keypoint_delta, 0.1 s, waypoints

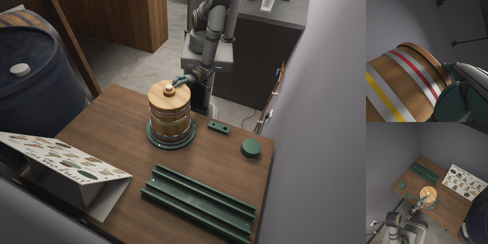R -16 586 633, -65 42 -63, -20 -90 -40, 81, tips 12 -20 97, 18 100 97, 3 101 98. Base. Camera 1557, 1 78 63, 100 -2 0

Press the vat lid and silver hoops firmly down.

R501498500499500501499500500t501503501i500498501m500499500 B500500500
